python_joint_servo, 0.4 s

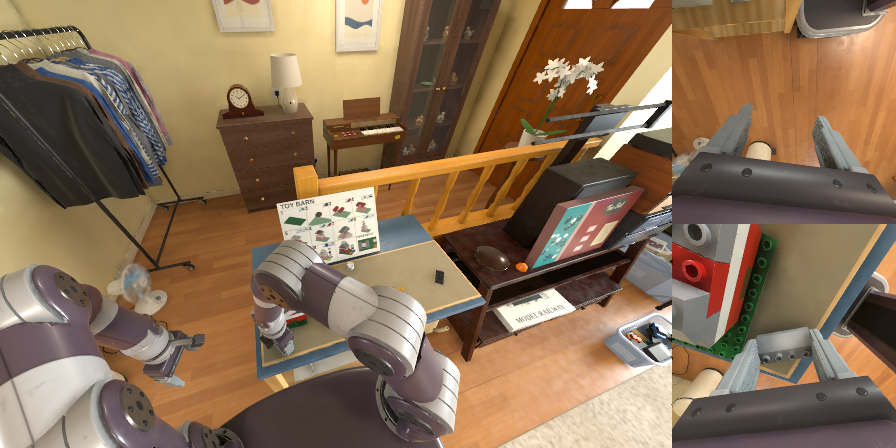R joints -44 32 39 91 0 17 -80, 322 68 46, 1 1 -100, -82 -57 -1, 62. L joints 28 15 42 109 0 15 47, 322 328 100, -1 0 -100, -96 27 0, 76. Torso joints 741. Base. Camera 21 -22 821, 69 -21 -69, -29 -96 0
right.servo_j([-0.776, 0.566, 0.672, 1.595, -0.001, 0.297, -1.396])
right.gripper.move(0.062)
left.servo_j([0.487, 0.255, 0.728, 1.895, -0.006, 0.267, 0.820])
left.gripper.move(0.076)
torso.move(0.741)
base.move(0.000, 0.000, 0.000)

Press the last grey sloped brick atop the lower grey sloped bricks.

right.servo_j([-0.743, 0.351, 0.577, 1.698, 0.002, 0.511, -1.211])
right.gripper.move(0.052)
left.servo_j([0.488, 0.258, 0.727, 1.892, -0.004, 0.270, 0.817])
